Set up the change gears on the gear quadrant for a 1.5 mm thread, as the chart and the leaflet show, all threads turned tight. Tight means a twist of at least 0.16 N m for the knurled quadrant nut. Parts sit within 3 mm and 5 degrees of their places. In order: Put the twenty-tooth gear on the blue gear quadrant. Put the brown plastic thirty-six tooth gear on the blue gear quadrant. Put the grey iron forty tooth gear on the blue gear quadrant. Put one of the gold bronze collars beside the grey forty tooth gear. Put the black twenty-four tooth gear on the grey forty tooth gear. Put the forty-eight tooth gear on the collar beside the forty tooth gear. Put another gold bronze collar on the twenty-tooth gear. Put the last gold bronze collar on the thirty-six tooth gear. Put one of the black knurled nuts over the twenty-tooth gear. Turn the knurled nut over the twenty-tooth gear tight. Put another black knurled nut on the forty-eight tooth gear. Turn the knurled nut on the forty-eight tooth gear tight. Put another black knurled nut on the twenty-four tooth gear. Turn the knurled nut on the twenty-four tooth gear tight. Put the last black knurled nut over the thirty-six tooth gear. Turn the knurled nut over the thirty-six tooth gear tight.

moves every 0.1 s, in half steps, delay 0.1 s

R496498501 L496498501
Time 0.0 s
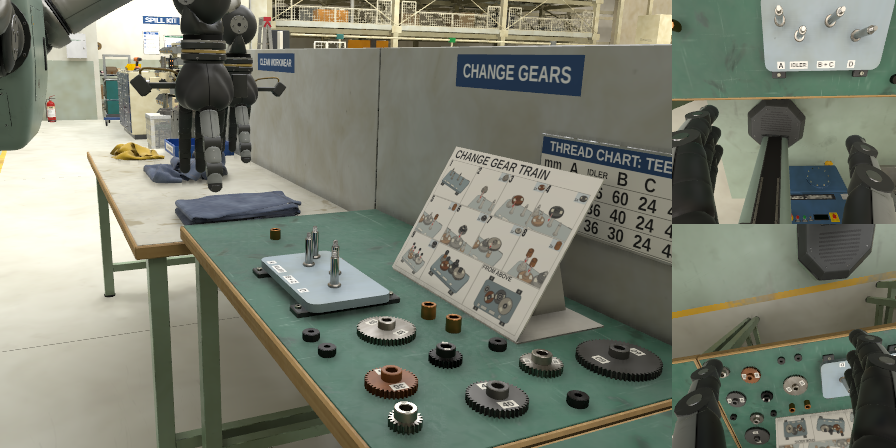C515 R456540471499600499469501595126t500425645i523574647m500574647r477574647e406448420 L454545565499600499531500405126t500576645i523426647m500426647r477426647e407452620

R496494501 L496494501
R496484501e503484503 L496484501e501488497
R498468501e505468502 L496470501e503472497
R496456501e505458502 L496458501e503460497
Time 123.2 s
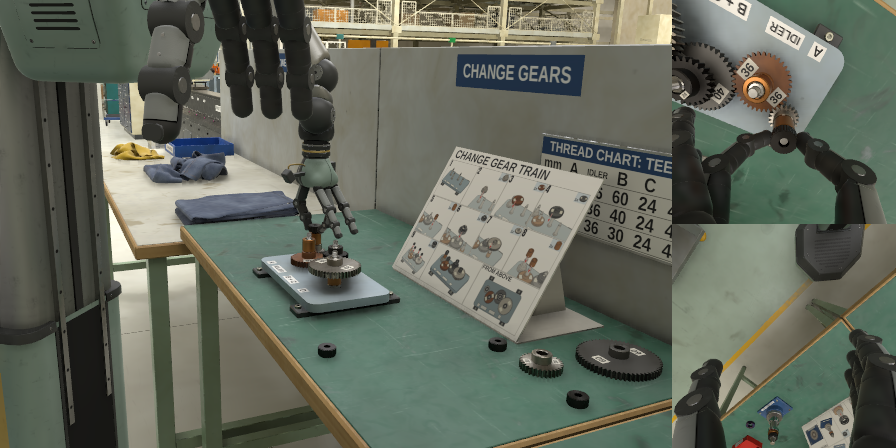C515 R483508347499600500529501596126t500425645i523574647m500574647r477574647e414416334 L492588583500600500445500583021t500520644i523411639m500481645r477411639e460452606

L497498499500610500500i500507504r500507504
L497498497500610500500i500506503r500507504e506494500
L497498497500610500500i500505503r500507504
L495498498500610500500
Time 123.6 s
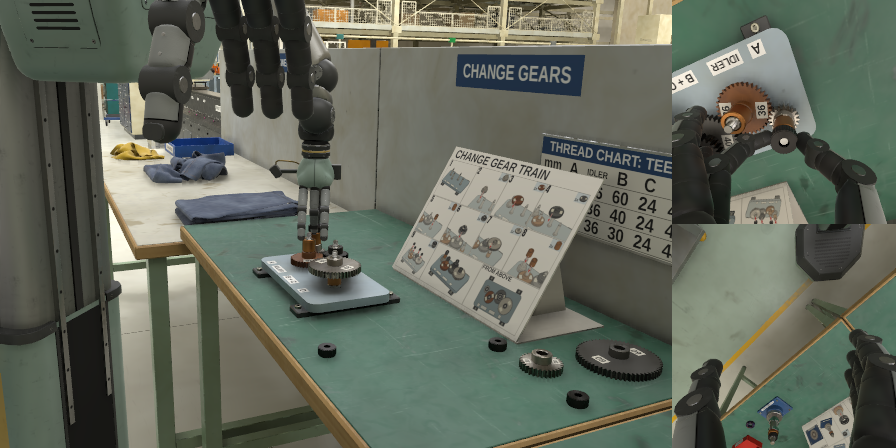C515 R484508347499600500529501596126t500425645i523574647m500574647r477574647e414416334 L492588583500600500523500597021t500520644i523418643m500482645r477419644e462450606

L495498498500610500500i500503501r500504502e508494499
L495498498500610500500
L495498498500610500500
L495498498500608500500i500501500e504498499
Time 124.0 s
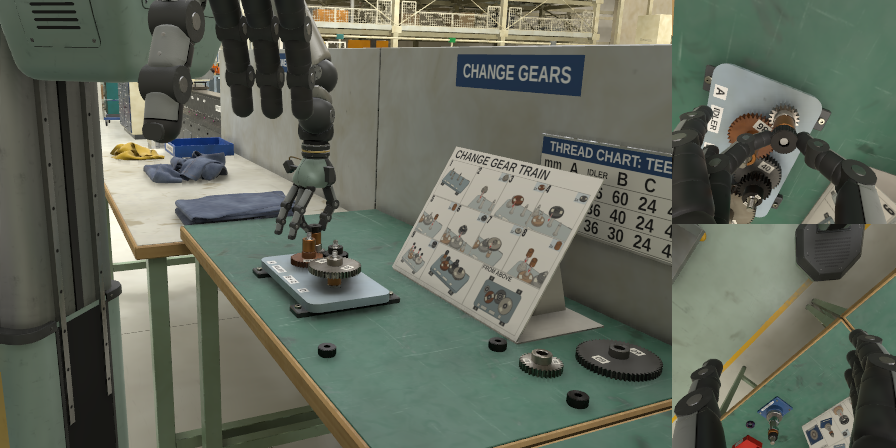C515 R484508347499600500529501596126t500425645i523574647m500574647r477574647e414416334 L492588583500600500588500548021t500520644i523421645m500482645r477422645e464449605

L496498500500608500500
L496498500500610500500
L496498500500608500500
L496498500500610500500
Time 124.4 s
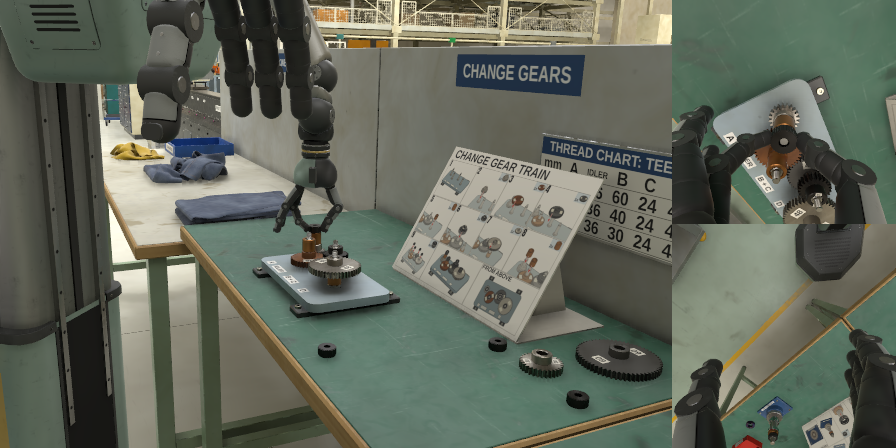C515 R483508347499600500529501596126t500425645i523574647m500574647r477574647e413416334 L493588583500600500591500459021t500520644i523422645m500482645r477422645e466448605

L496498500500610500500e502500499
L494498500500610500500
L494498502500602500500
L502498506502566499500
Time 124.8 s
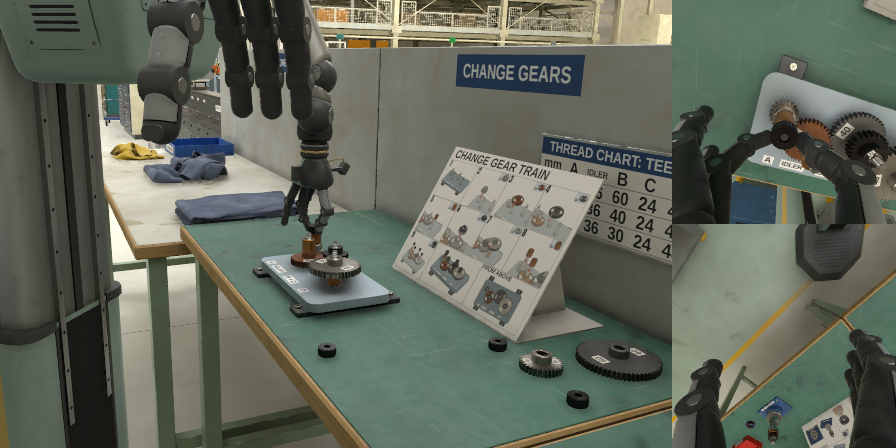C515 R483508347499600500529500596126t500425645i523574647m500574647r477574647e413416334 L490588582499600499544500410016t500519644i523422645m500485645r477422645e467448605

L512498508501524497500m500539474
hold
Lt500473486m500537475
Lm500526482
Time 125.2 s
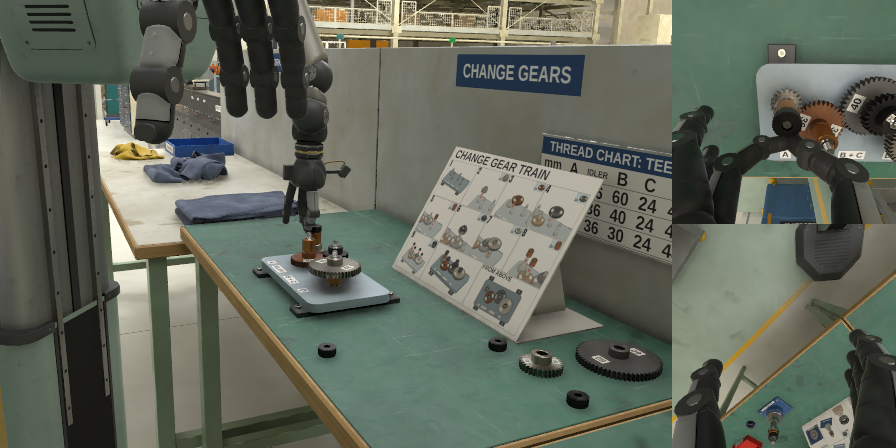C515 R482508346499600500529500596126t500425645i523574647m500574647r477574647e414416334 L488588582498600499534500406000t500510641i523422645m500499639r477422645e467448605

L530496511502500495500t500486493i500494497m500516490r500494497
L530496511502502495500t500503501i500483491m500495502r500483490
Lt500515503i500480488m500478506r500482489
L530498511500492496500t500517503i500484489m500475506
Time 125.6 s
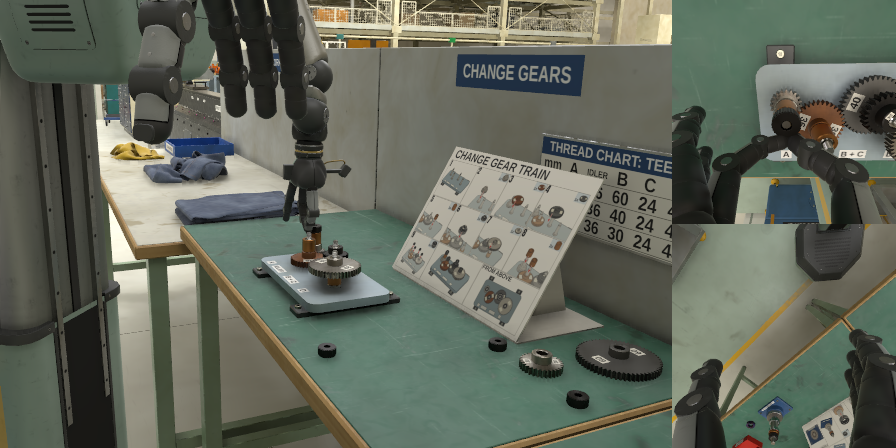C515 R482508346499600500529500596126t500425645i523574647m500574647r477574647e414416334 L488587581498600499532500405000t500513642i523408638m500496641r477409638e468447605

L529498512502458495500t500517503i500489491m500472507r500488491
L521500509501426497500t500509502m500478504
L503502503500412500500m500493501
L496500501500406500500t500500501m500503499e486508503
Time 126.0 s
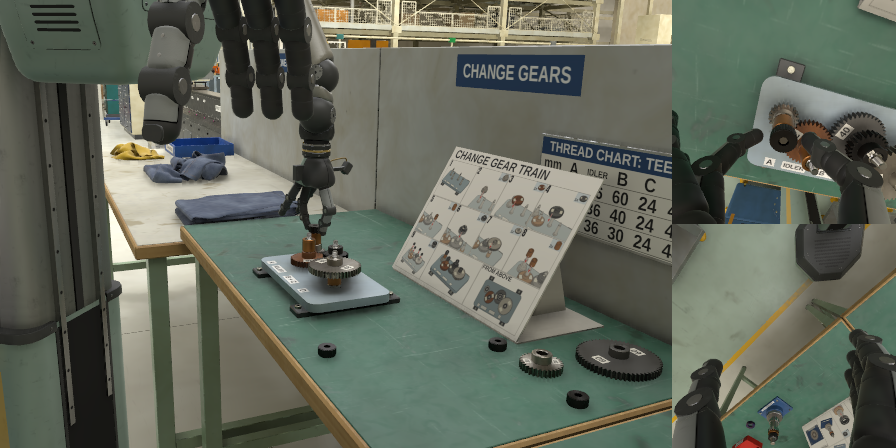C515 R484508347499600500529501596126t500425645i523574647m500574647r477574647e414416334 L493588583500600500571500429043t500528645i523398629m500468648r477398630e468447605

L493498499502408499500t500499500m500506499
L495496498502414499500t500497499m500502499
L497498497500442500500t500494499m500503500
L500498500500472500500t500491500m500506500
